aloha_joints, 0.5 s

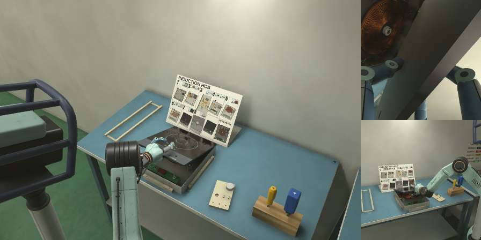R joints -42 42 104 52 -55 -27, 608 337 190, 96 0 -28, 28 1 96, 39, tips 0 -38 147, 19 10 147, -19 10 146. Torso joints 316. Base. Camera -177 -329 1201, 62 46 -64, 56 -82 -4
[-0.727, 0.740, 1.809, 0.915, -0.958, -0.473, 0.27, 0.000, -0.038, 0.147, 0.019, 0.010, 0.147, -0.019, 0.010, 0.146, 0.316, 0.000, 0.000, 0.000]

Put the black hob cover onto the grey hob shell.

[-0.786, 0.640, 1.927, 0.976, -0.981, -0.482, 0.15, 0.000, -0.024, 0.145, 0.020, 0.011, 0.147, -0.019, 0.011, 0.146, 0.317, 0.000, 0.000, 0.000]
